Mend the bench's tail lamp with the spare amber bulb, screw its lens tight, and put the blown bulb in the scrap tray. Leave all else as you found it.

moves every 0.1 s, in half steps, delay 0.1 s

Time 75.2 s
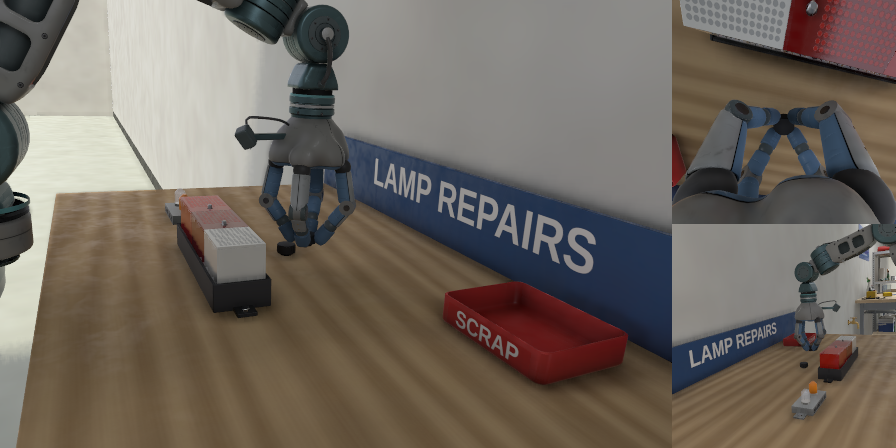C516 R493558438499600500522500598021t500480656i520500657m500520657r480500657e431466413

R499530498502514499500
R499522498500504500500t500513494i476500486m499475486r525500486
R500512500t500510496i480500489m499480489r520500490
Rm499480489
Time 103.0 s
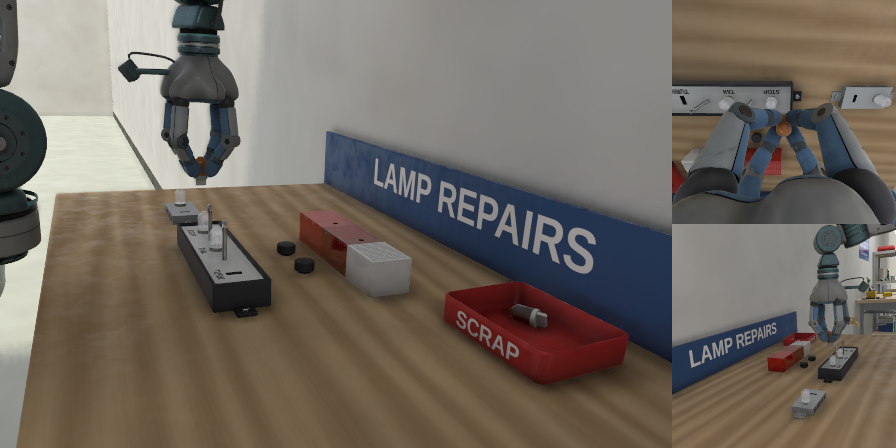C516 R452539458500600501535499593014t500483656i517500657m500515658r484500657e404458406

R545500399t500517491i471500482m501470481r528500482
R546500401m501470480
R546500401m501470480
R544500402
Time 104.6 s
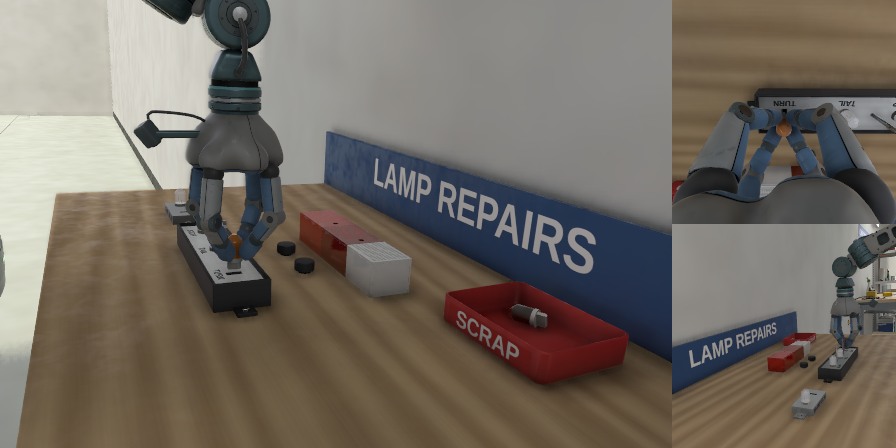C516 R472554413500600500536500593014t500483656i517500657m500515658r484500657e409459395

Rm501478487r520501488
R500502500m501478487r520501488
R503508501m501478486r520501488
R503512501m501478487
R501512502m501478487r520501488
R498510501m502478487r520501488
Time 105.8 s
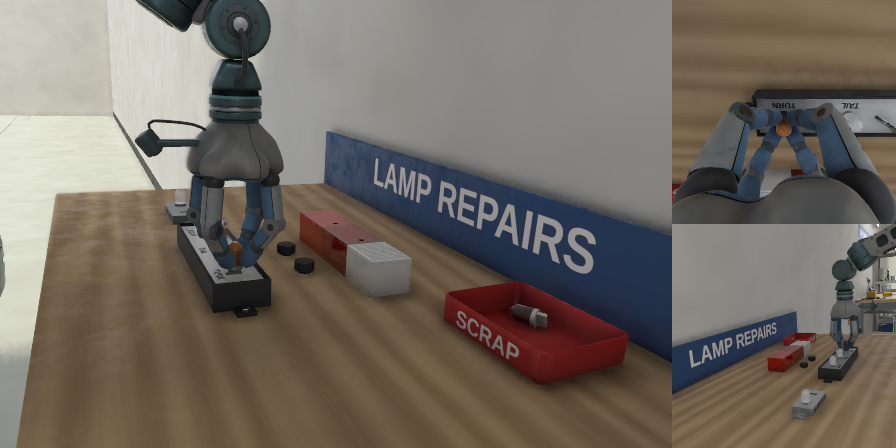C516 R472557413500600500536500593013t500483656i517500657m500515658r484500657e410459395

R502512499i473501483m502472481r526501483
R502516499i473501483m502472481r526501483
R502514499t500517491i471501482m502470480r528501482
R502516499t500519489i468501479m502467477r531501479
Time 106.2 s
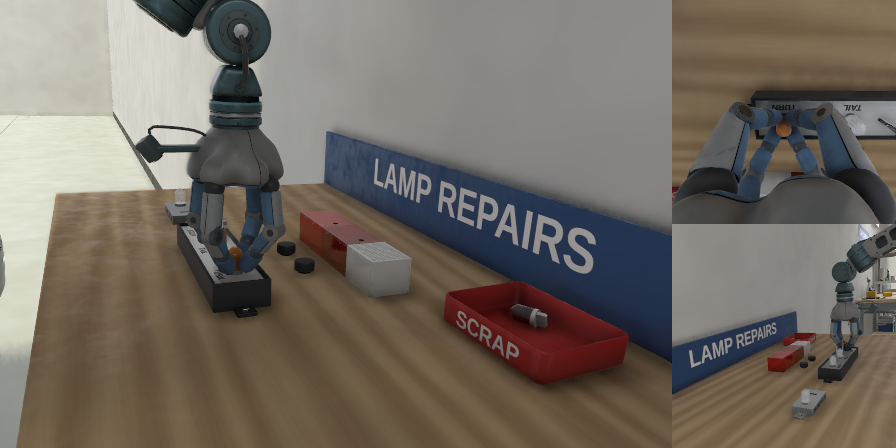C516 R472558413500600500536500593013t500483656i517500657m500515657r484500657e411459395

R502522499t500521487i465501475m502464473r534501475
R502526499t500523486i463500473m500463472r535500474
R502530499
hold
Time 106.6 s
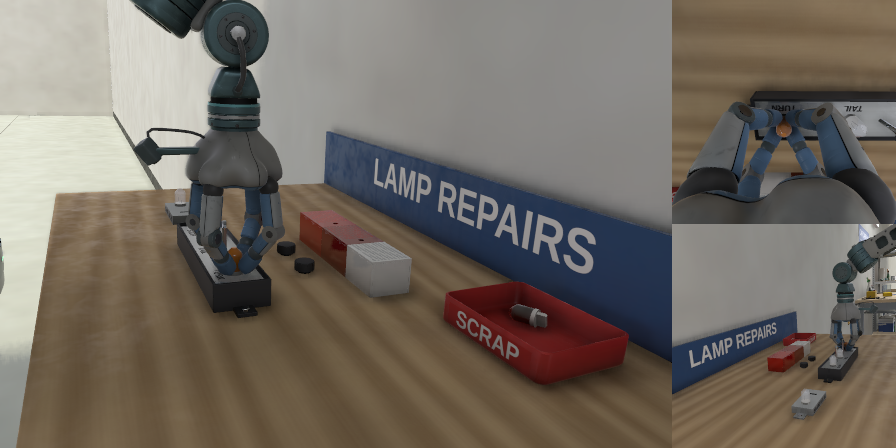C516 R472559413501600500536499593012t500483656i516500657m500515657r485500656e412459395

hold
R502514499
R502502499
R502498499
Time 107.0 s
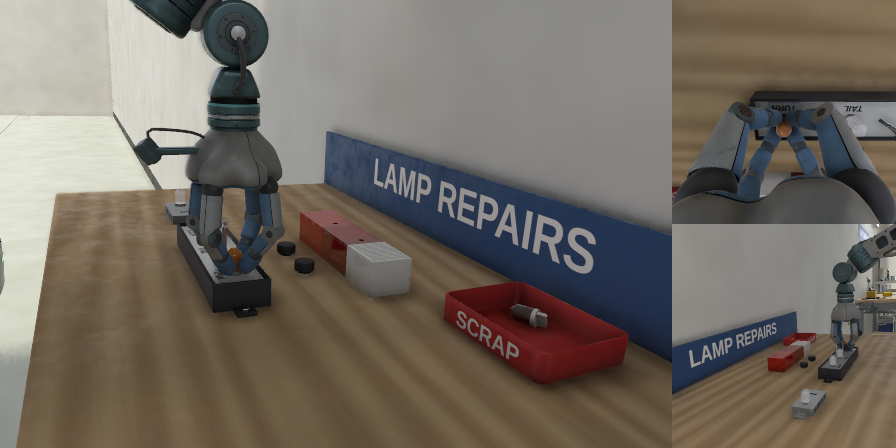C516 R472559413500600500536500593012t500483656i516500657m500515657r485500656e411459395

R502496499
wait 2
Rt500512494i480500489m500480488r519500489
R502498499t500500499i500500499m500500499r500500499
Rt500498500i502500500m500502500r498500500
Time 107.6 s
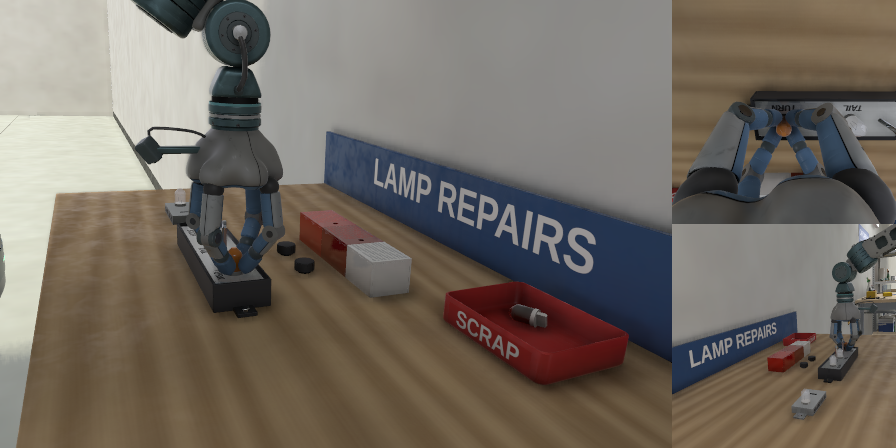C516 R472559413500600500536500593013t500483656i517500657m500515657r484500657e411459395

R503496501t500496500i504500500m500504500r496500500
R503482501t500489501i511500500m500513500r488500500
R502464499t500474500i525500499m500526499r476500500
R501442502t500466501i534500500m500534500r467500501e480498489
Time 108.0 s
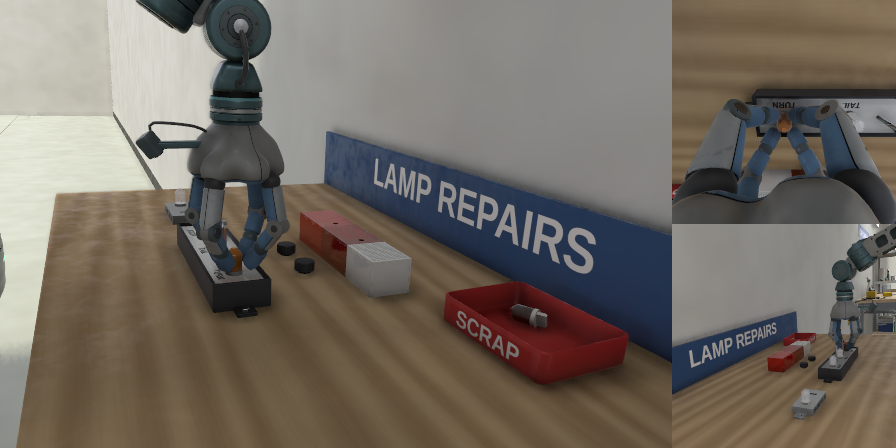C516 R473557413500600500536500593023t500478656i522500657m500520657r480500657e411459395

R505432507t500466501i535500500m500535500r465500501
R519442520t500480500r475500500
R537462537
R552484554i505500500
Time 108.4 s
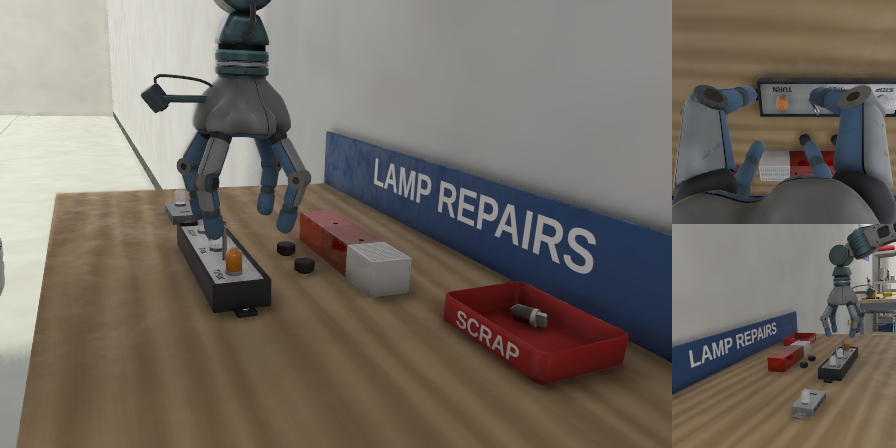C516 R475544416500600500536499593101t500439657i560500658m500559658r442500658e408459395

R563498565t500499500
R571506573
R575508577r499500500
R575508577
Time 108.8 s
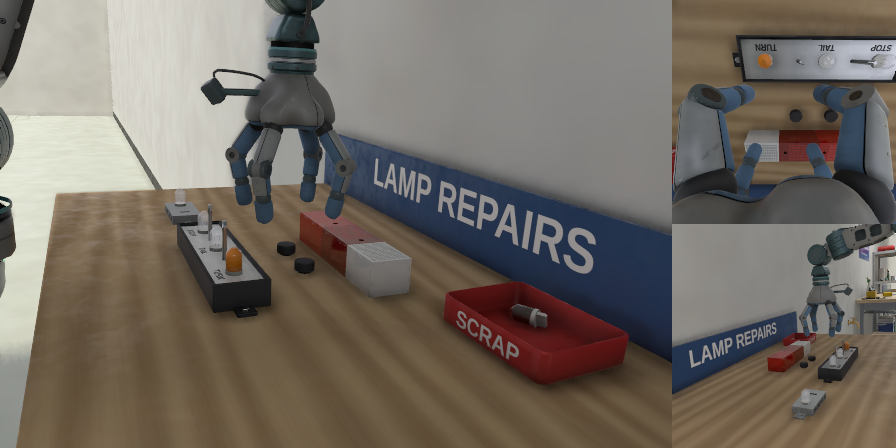C516 R489543429499600500536500593105t500438657i563500658m500562658r438500657e421462404

R571508574
R563508565
R553506556
R538504541
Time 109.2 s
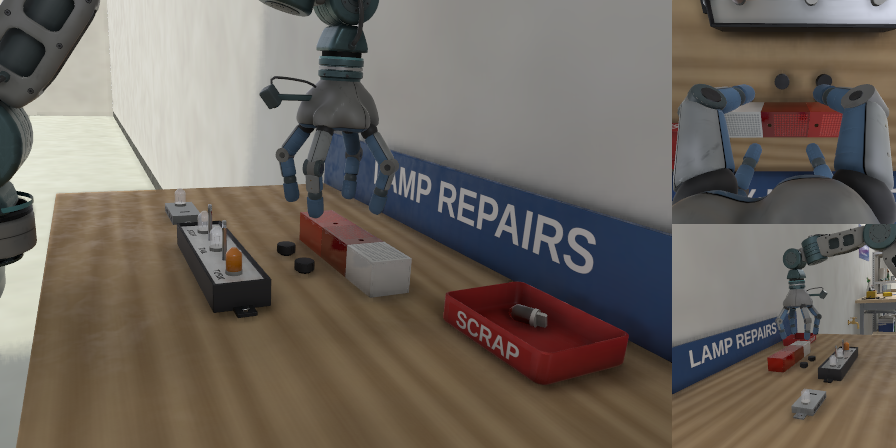C516 R503545444499600500536500593105t500437657i563500658m500562658r438500657e436469416

R525502524
R513500512
R507500506
hold
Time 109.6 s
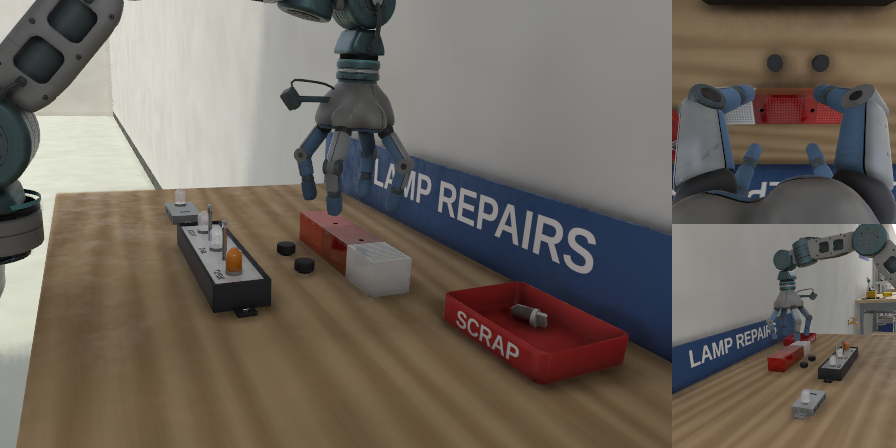C516 R508545449500600500536500593105t500437657i563500658m500562658r438500657e441473421

hold
hold
R500518500
R501540502
R503562501
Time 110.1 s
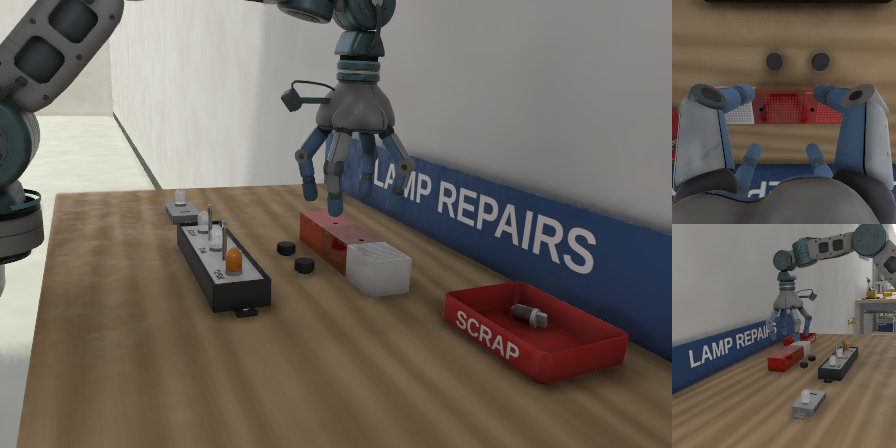C516 R508546449500600500536500593105t500437657i563500658m500562658r438500657e442473422

R502568499
R500558500
R500538500
R500520500
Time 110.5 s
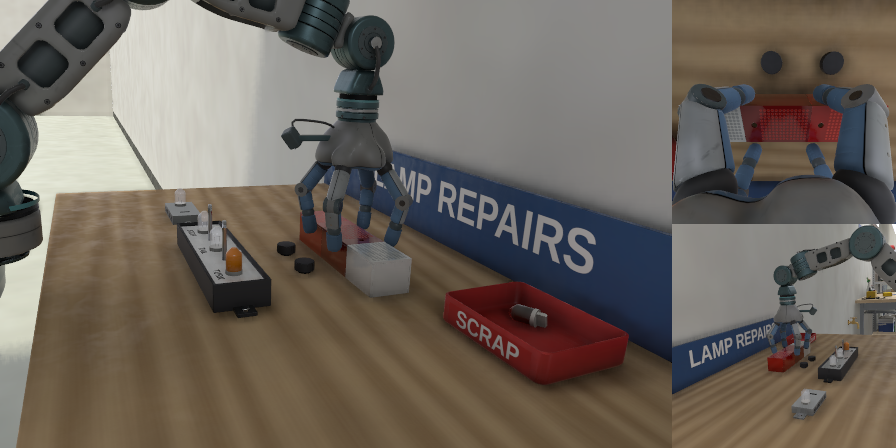C516 R508559449500600500536500593105t500437657i563500658m500562658r438500657e444475422

R500510500
R500504500
hold
hold
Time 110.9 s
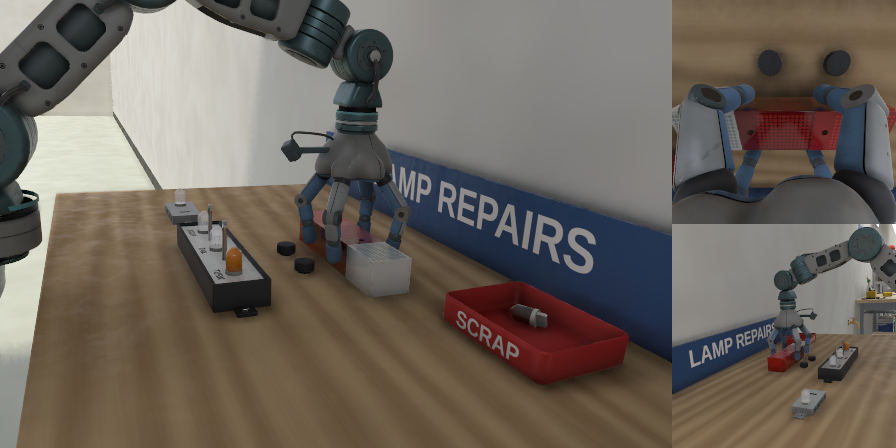C516 R508562449500600500536500593105t500437657i563500658m500562658r438500657e445476422

hold
Rt500505500i495500500m500495500r505500500
hold
Rt500505500r505500500
Rt500505500i495500500m500495500r505500500
Rt500505500i495500500m500495500r505500500
Rt500505500i495500500m500495500r505500500
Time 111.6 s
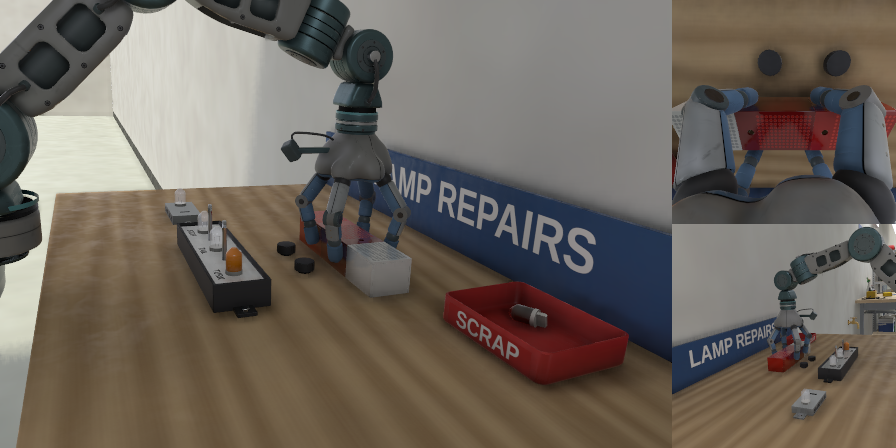C516 R508562449500600500536500593095t500443657i558500658m500557658r443500657e445476422

Rt500505500i495500500m500495500r505500500
Rt500505500i495500500m500495500r505500500
Rt500499500i495500500m500499500r500500499
Rt500505500i492500499m500491499r509500499
Rt500511498i483500497m500482497r518500497
Rt500517496i476500494m500474494r526500494
R500490500i476500494
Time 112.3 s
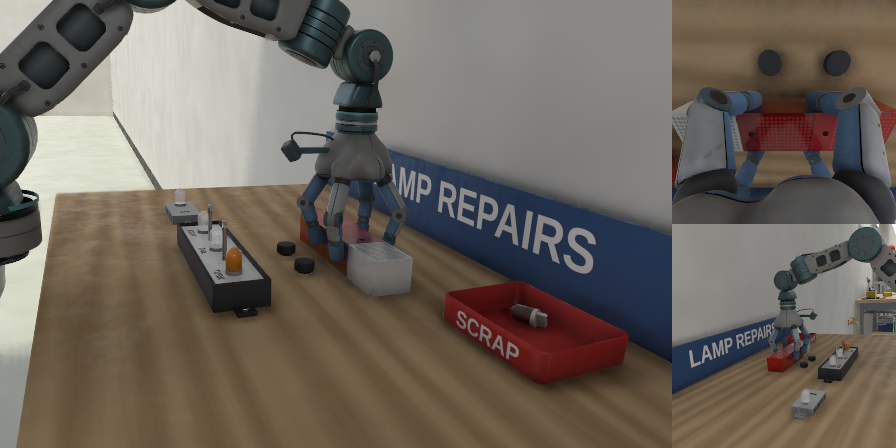C516 R508562449500600500536500593084t500449657i552500658m500551658r449500657e445476422

R500474500
R500448500
R499422498
R495408498
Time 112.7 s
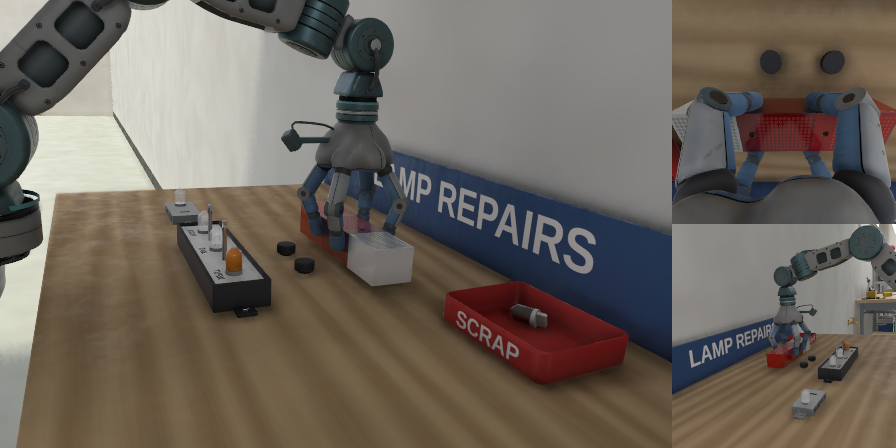C516 R508559449500600500536500593081t500450657i551500657m500550658r449500657e444475422

R488408496e484486492
R473422492
R449442482
R427462476
